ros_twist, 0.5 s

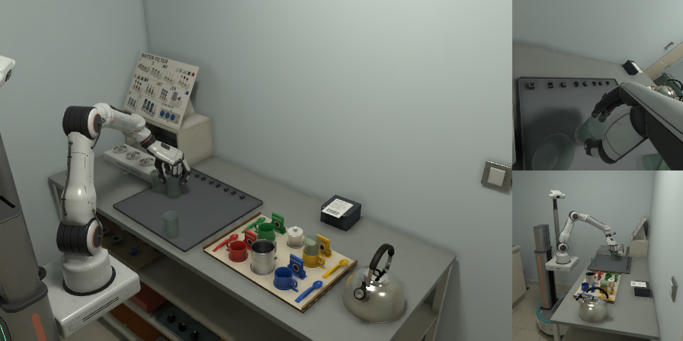R 600 199 89, -1 0 -100, 65 -76 -1, 50, tips 22 30 176, 33 101 178, 9 101 178, -14 57 88, -30 57 79. Base. Camera -514 -1250 1113, 66 58 -48, 66 -75 -1

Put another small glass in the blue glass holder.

twist: {linear: {x: -0.032, y: -0.162, z: 0.078}, angular: {x: 0.00, y: 0.00, z: 0.03}}
gripper: {position: 0.034}
thumb: {thumb_x: 0.000, thumb_y: 0.000, thumb_z: 0.000}
index: {index_x: 0.002, index_y: -0.002, index_z: 0.000}
middle: {middle_x: 0.000, middle_y: 0.000, middle_z: 0.000}
ring: {ring_x: -0.002, ring_y: 0.003, ring_z: -0.012}
little: {little_x: -0.002, little_y: 0.004, little_z: -0.008}
cmd_vel: {linear: {x: 0.000, y: 0.000}, angular: {z: 0.000}}
